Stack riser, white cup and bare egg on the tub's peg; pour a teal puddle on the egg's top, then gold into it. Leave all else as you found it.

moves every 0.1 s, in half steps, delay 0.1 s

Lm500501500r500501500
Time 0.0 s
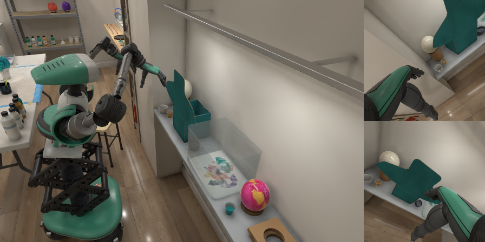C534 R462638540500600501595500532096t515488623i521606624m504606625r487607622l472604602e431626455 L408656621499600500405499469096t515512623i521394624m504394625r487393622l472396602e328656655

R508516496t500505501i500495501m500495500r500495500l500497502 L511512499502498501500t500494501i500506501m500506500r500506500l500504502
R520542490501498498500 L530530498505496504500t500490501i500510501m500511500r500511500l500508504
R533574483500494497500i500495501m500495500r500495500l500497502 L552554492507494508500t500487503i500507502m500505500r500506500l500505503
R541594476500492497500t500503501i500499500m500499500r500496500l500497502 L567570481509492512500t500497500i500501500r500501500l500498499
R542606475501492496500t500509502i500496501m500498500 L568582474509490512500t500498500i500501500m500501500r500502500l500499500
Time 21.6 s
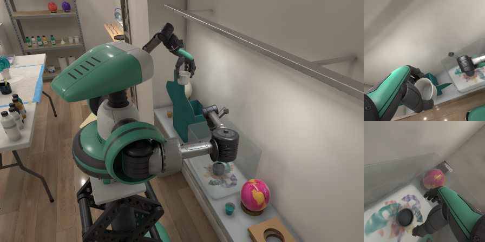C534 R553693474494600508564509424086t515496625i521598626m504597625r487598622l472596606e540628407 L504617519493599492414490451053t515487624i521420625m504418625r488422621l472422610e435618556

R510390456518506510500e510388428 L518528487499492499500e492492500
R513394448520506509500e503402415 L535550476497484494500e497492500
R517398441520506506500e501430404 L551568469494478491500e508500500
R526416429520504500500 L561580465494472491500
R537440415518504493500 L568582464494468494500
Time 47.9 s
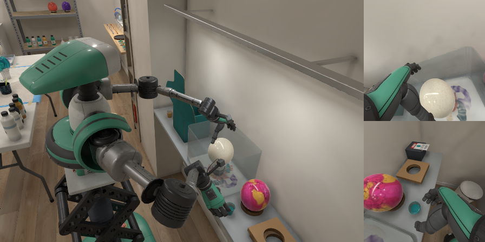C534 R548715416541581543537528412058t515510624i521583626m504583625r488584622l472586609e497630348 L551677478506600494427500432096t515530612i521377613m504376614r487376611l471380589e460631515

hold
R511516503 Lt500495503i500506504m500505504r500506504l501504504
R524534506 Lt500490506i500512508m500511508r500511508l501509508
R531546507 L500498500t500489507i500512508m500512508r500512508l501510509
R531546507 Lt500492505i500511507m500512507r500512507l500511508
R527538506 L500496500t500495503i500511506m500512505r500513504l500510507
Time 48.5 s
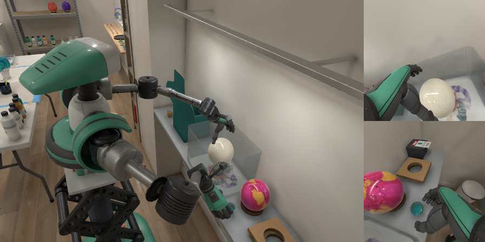C534 R552722417541581543537528412058t515510624i521583626m504583625r488584622l472586609e501632353 L551677478506600494427500431096t515521618i521388620m504387622r487388619l472389598e460631515

R520528504 L500494500t500497502i500511504m500511503r500512502l500509506
R511516503 Lt500495503i500512502m500511501r500511500l500508505e500490500
R507508502 Lt500492503i500510500m500512500r500512500l501507503
R503502500 Lt500488503i500511500m500512500r500512500l501508504
Lt500489502i500512500m500512500r500511500l500510503
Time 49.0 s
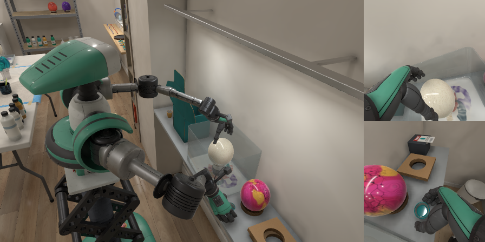C534 R556727418541581543537528412058t515510624i521583626m504583625r488584622l472586609e503634356 L551677478506600494427500432091t515511623i521406625m504406625r487407621l473404607e460629515

Lt500489501i500506500m500505500r500505500l500505502
Lt500487500i500505500m500505500r500504500l500504501
Lt500488500i500503500m500503500l500503500
Lt500497500i500504500m500502500
Rt500504500i500496500m500495500r500496500l500496500 L493492501500498500500t501500500i500501500m500501500l499500500
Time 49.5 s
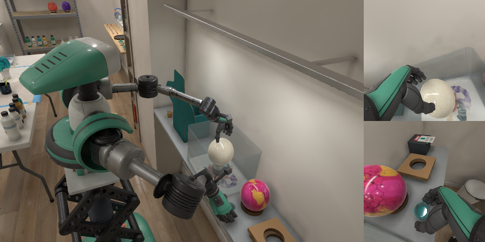C534 R556727418541581543537528412058t515510624i521583626m504583625r488584622l472586609e503634356 L551677479506600494427500432062t515493624i521416625m504416625r487416621l473414609e460629515

Rt500510500i500490500m500490500r500490500l500490500 L476472506500490500500t500499500i500501500l499500500
Rt500512500i500488500m500488500r500488500l500489500 L454454515501480499500t500489500i500505500m500503500l500501500
Rt500511500i500488500m500488500r500488500l500489500 L431446525503474500500t500499500i500499500m500501500l501501500
Rt500509500i500494500m500495500r500494500l500496500 L412448534503468500500t500499500i500498500
Rt500500499i500499499m500499499r500494500l500494500 L402454540501466501500i500497500m500499500e471470561
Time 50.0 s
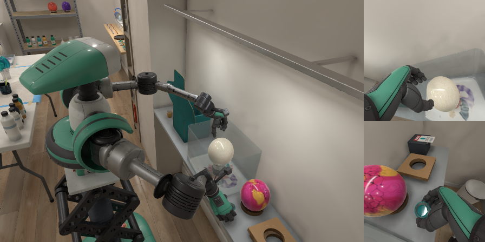C534 R556727417541581543537528412036t515520625i521571626m504571626r488570622l472572609e503634356 L541668482507600496437501422056t515489625i521419625m504418625r487416621l472414609e457626524

Rt500505499i500498499 L397460547503468500500e464454565
Rt500506498i500496499m500498499 L398468554501468499500e458452564
Rt500507499r500498500l500498500 L400476560500470497500
Ri500495499m500496499 L403486566499472493500
R499496501500502500500r500498500 L408496574498474489500
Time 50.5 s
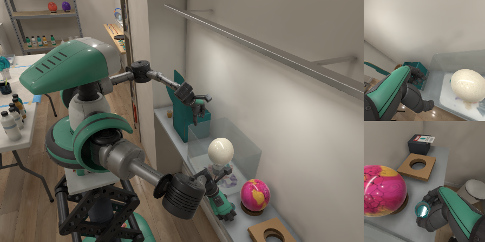C534 R556727417541581543537528412035t515521624i521571625m504572625r488566622l472567609e503634356 L517660495511599499460503408058t515490625i521417625m504417625r487416621l473414609e446619541

R500480500500504500500l500499500 L413504583498474486500e424510577
R501458501501508501500t501507499 L419514589497476484500e411514577
R504432499504512504500 L424522592497476481500e403518571
R504412499507518507500 L430532595500478482500e399522561
R510394499509524510500 L438538599500478482500
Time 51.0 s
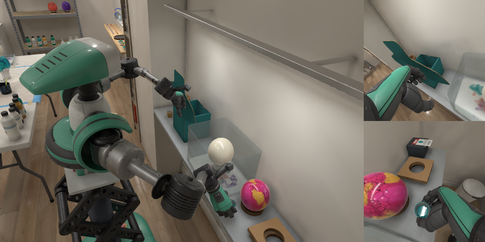C534 R557718417542581541531530410034t515521624i521570625m504571625r488564622l472566609e501630353 L497663516526597500481505402058t515490625i521417625m504417625r487416621l473414609e423623559

R511390501512530513500 L444546599501478483500
R514388504513532515500 L451552598502478485500
R514388506513532515500 L458552597504480486500
R515390511513532515500 L461554597504482486500e409516515
R513392518513534515500e514466522 L463554600504482486500e412512509
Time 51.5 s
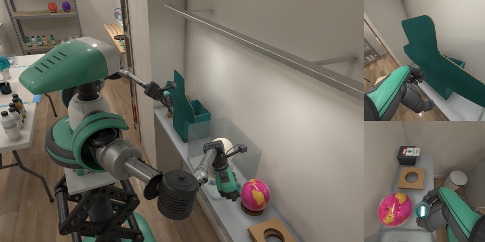C534 R559690418543581539503542409034t515521624i521570625m504571625r488564622l472566609e500624351 L486675541539592506500507400058t515490625i521417625m504417625r487416621l473414609e398629566

R513394529512534516500 L466556600504482486500e422512503
R512398543510534518500 L470554602503484489500
R507410561509534522500 L472552603505488490500
R503426581509532522500 L473550605505490490500
R496446598506532522500 L476548605505492488500
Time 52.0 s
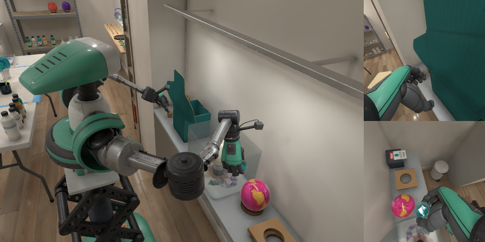C534 R562666428541584535470548418034t515521624i521570625m504571625r488564622l472566609e508615365 L478689567547587514513509401058t515490625i521417625m504417625r487416621l473414609e380632566

R490470609505532520500 L477546606505492488500
R484488611503534519500 L480544609505494490500
R481500611502536517500 L483542610506496492500
R477508609499536514500e510496612 L484542608508498490500
R472510606497536511500 L484546605506500489500
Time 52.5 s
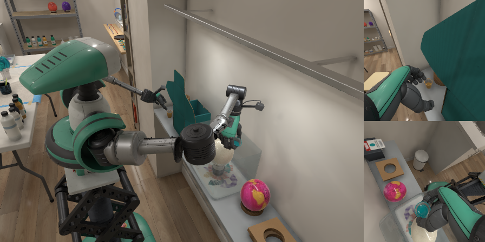C534 R558660455535590526440543433034t515521624i521570625m504571625r488564622l472566609e514612394 L474700594554582520519512403058t515490625i521417625m504417625r487416621l473414609e373633565

R467508604497538508500 L486552601505500490500e510506502
R463508600495538507500 L490554584505500490500
R465514593495536507500 L495552558505498493500
R470522575494532505500 L498544531503496495500
R482530549498522504500 L502522511
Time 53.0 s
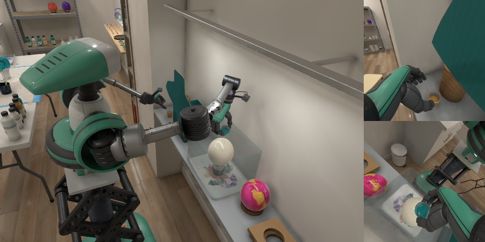C534 R550664479533594511418535454034t515521624i521570625m504571625r488564622l472566609e511615421 L471713615559577524521514403058t515490625i521417625m504417625r487416621l473414609e377636565

R492530524500514503500
R497520508501508501500 L500496497500500500500
R499510501
hold
R500500500
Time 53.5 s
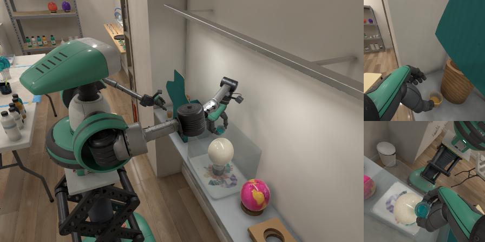C534 R548669484532594507413533462034t515521624i521570625m504571625r488564622l472566609e510618425 L471715615560576524522514403058t515490625i521417625m504417625r487416621l473414609e378637565

hold
hold
hold
hold
hold
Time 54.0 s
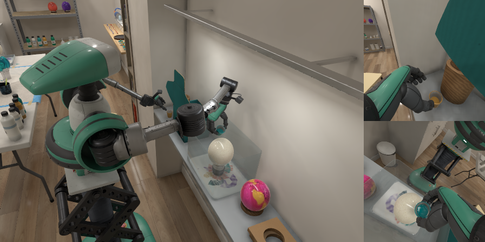C534 R548669484532594507414533462034t515521624i521570625m504571625r488564622l472566609e510618425 L471715615560576524522514403058t515490625i521417625m504417625r487416621l473414609e378637565

hold
hold
hold
R501502499512500505500
R503504497526500511500
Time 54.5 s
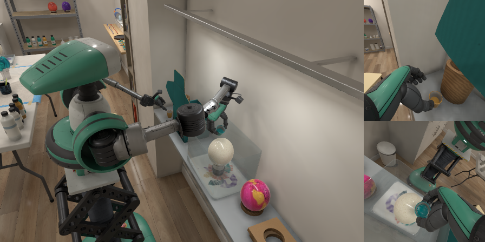C534 R548669484532594508414533462034t515521624i521570625m504571625r488564622l472566609e510618424 L472715615560576524522514403058t515490625i521417625m504417625r487416621l473414609e378637565

R506506495533500516500
R507504496536500516500 L501498499
R506504497537500518500
R507502496539500516500
R506502492537500515500
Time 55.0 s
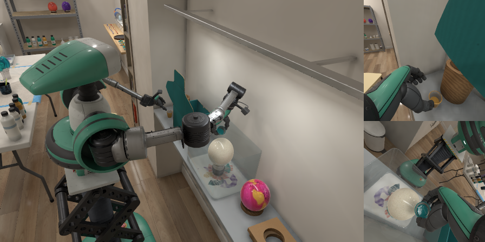C534 R549670485520591535409531472034t515521624i521570625m504571625r488564622l472566609e515622410 L472715615560576524522514403058t515490625i521417625m504417625r487416621l473414609e378637565

R505502490537500515500
R503502489536500516500
R503502489536500516500
R502502490536500516500
R503504492537500515500
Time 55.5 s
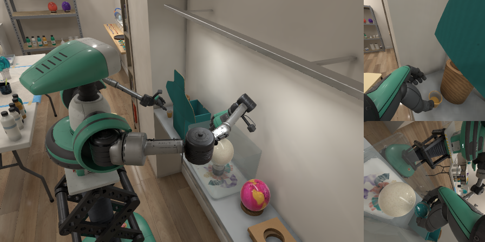C534 R550670483509578562405527481034t515521624i521570625m504571625r488564622l472566609e516630397 L472715615560576524522514403058t515490625i521417625m504417625r487416621l473414609e378637565

R505504490537500515500
R503504489536500516500
R503504489536498516500
R503504489536500516500
R505502490537500515500
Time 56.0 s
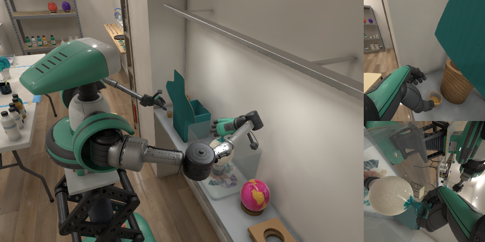C534 R551670482500555583403519488034t515521624i521570625m504571625r488564622l472566609e515638390 L472715615560576524522514403058t515490625i521417625m504417625r487416621l473414609e378637565

R505502490537500515500
R505502490537500515500
R503504492535500515500
R500502494522500510500
hold
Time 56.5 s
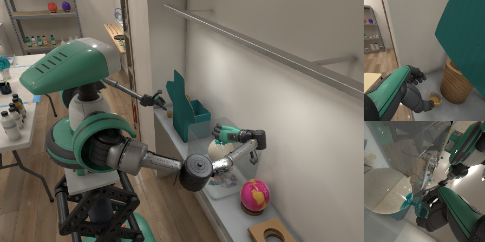C534 R552670480495527596401509493034t515521624i521570625m504571625r488564622l472566609e513646388 L472715615560576524522514403058t515490625i521417625m504417625r487416621l473414609e378637565

hold
hold
hold
hold
hold
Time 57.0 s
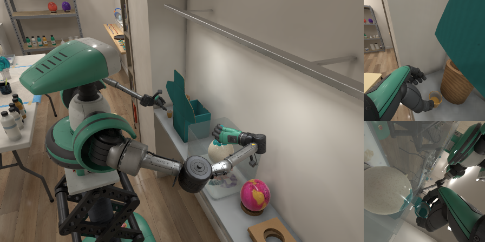C534 R551670480495525597401509493034t515521624i521570625m504571625r488564622l472566609e513646388 L472715615560576524522514403058t515490625i521417625m504417625r487416621l473414609e378637565

R498498504488500495500
R497496508475500490500
R497494511465498485500
R497496511461498484500
R497496511460500482500
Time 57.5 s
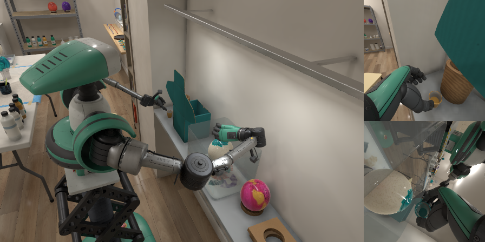C534 R551670481497542591402514490034t515521624i521570625m504571625r488564622l472566609e514641390 L472715615560576524522514403058t515490625i521417625m504417625r487416621l473414609e378637565

R495496510461500484500e508456517
R495496510461500484500
R495494510461500484500
R495494510461500484500
R495494510461500484500
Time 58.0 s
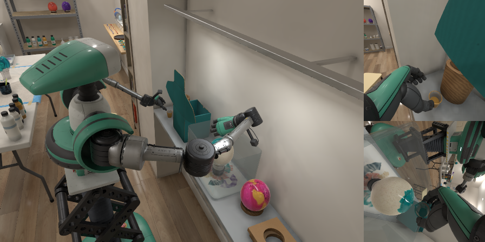C534 R550670483505570572404524484034t515521624i521570625m504571625r488564622l472566609e516631396 L472715615560576524522514403058t515490625i521417625m504417625r487416621l473414609e378637565

R495494510460500482500
R495494510460500482500
R495496510463500482500
R495494510463500482500
R499486501466494483500
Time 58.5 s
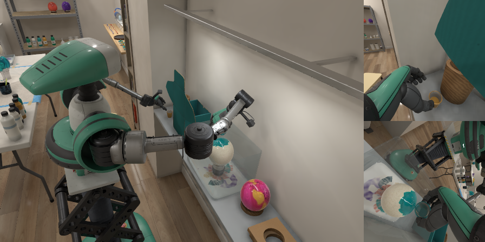C534 R550670484516588545408530474034t515521624i521570625m504571625r488564622l472566609e515623408 L472715615560576524522514403058t515490625i521417625m504417625r487416621l473414609e378637565

R501476486471488483500
R507470448482478483500
R513468410491468484500
R520472385494464484500
R521476379492464483500
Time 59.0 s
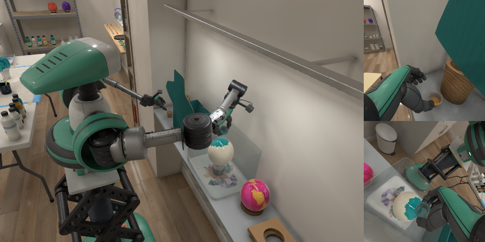C534 R551664473524592532420537453034t515521624i521570625m504571625r488564622l472566609e515617400 L472715616560576524522514403058t515490625i521417625m504417625r487416621l473414609e378637565

R517482385491464481500
R516486389491466478500
R513492392491466475500e480490397
R512498390490468474500e473494398
R507512389489470475500
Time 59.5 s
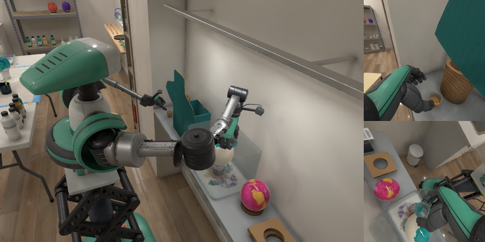C534 R556661444532588534446547430034t515521624i521570625m504571625r488564622l472566609e511614374 L472715615560576524522514403058t515490625i521417625m504417625r487416621l473414609e378637565

R506530390487472477500
R502556404487470477500
R500576425487468477500
R497592449487466479500
R498598467487466482500
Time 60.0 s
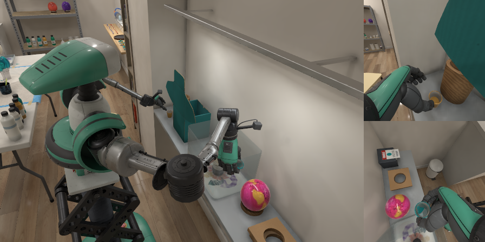C534 R557673421541584535477547415034t515521624i521570625m504571625r488564622l472566609e502621354 L472715615560576524522514403058t515490625i521417625m504417625r487416621l473414609e378637565

R497604481487464482500
R498606489487464482500
R497608494488464484500e497522497
R497612497488466484500e503520503
R497614500489466485500
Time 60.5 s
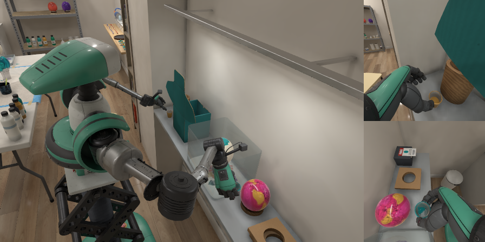C534 R557699417542582539511537408034t515521624i521570625m504571625r488564622l472566609e500627351 L472715615560576524522514403058t515490625i521417625m504417625r487416621l473414609e378637565

R497616500489468485500
R499604501492474488500
R499588501495480491500
R500556503497488494500
R500532500499494496500
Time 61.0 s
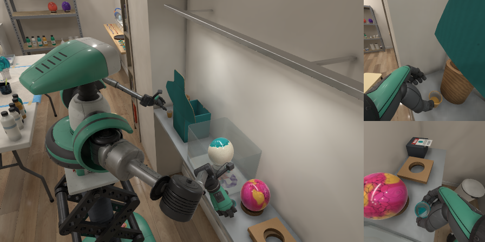C534 R556725417540581542536528411034t515521624i521570625m504571625r488564622l472566609e503635355 L472715615560576524522514403058t515490625i521417625m504417625r487416621l473414609e378637565

R501512499
hold
hold
hold
hold
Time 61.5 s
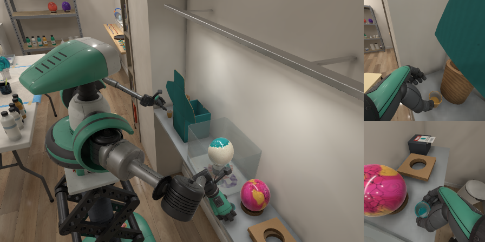C534 R556727417541581542538527412034t516521624i521570625m504571625r488564622l472566609e503635356 L472715615560576524522514403058t515490625i521417625m504417625r487416621l473414609e378637565

hold
hold
hold
hold
Rt500506499 L501502499
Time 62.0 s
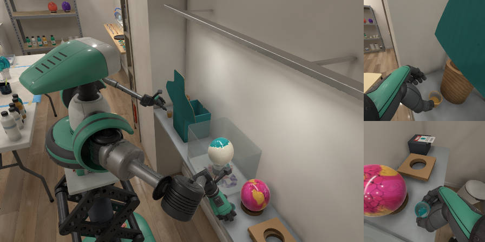C534 R556727417541581542538527412034t516521624i521570625m504571625r488564622l472566609e503635356 L472715615560576524522514403058t515490625i521417625m504417625r487416621l473414609e378637565

Rt500503500i500498500m500499500 L510518499
Rt500499500i500501500m500501500 L521536497
R500498500r500501500l500501500 L530550497
Rt500499500i500502500m500502500r500502500l500502500 L531550499
R500496500t500498500i500502500m500502500r500503500l500503500 L527540500501498499500
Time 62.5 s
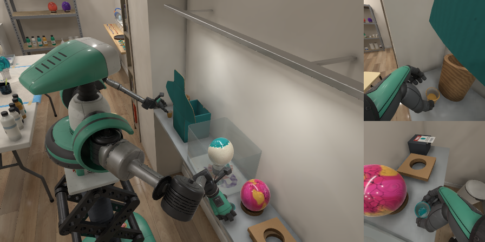C534 R556727417541581542538527412037t515520624i521572625m504572625r488564622l472567609e503635356 L476722615560576524521514403058t515490625i521417625m504417625r487416621l473414609e386642565

R500494500t500497500i500503500m500504500r500504500l500504500 L521528500
Rt500491500i500509500m500509500r500514500l500513500 L511518501500500500500
R500498500t500490500i500512500m500511500r500515500l500518500 L507510502
Rr500513500
Rr500509499
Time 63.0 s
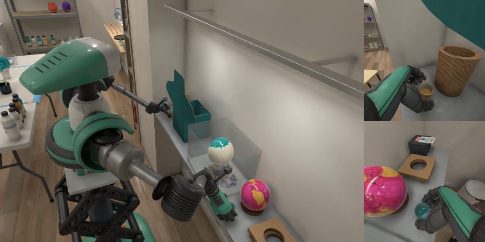C534 R557727418541581542538527412057t515511624i522583625m504583625r487579622l472584610e503635355 L480728615560576525522514403058t515490625i521417625m504417625r487416621l473414609e390645565

Rl501502500
hold
hold
R489476491500502500500 Lt500495500i500506500m500506500r500506500l500505500
R483450481499506501500 Lt500489500i500511500m500511500r500511500l500511500
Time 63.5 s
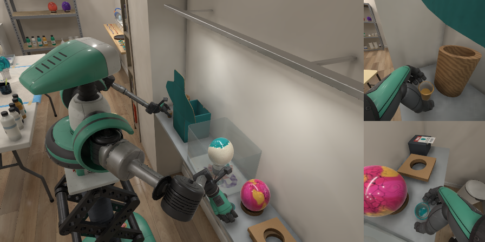C534 R556727418541581542538527412062t515508624i522585625m504585625r487586621l473588610e502635355 L480728615560576525522514403058t515490625i521417625m504417625r487417621l473415609e390645565

R498424467497512500500 Lt500488500i500512500m500512500r500512500l500511500
R522414456494518500500 Lt500489500i500511500m500511500r500511500l500511500
R549414450494522500500 Lt500495500i500505500m500505500r500505500l500504500
R568422450494524503500e495474491 Lt500500499i500501500m500500499r500505500l500505500
R579428453496524501500 Lt501495498i500503499m500499499
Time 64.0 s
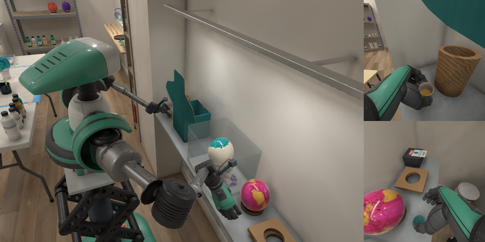C534 R561708408546582534525525406062t515508624i522585625m504585625r487586621l473588610e497629347 L480728615560576525522514403035t515480625i521429626m504431626r487432622l473429609e390645565

R581426462496522501500 Lt501493498m500500499
R568418482499518499500 Lt500492499i500505499m500502500r500502500l500502500
R554406503503514497500 L500496500
R543398509504512496500 L497484497500502500500t500494499
R542400505506512497500 L495466494501504501500t501494499l500501500
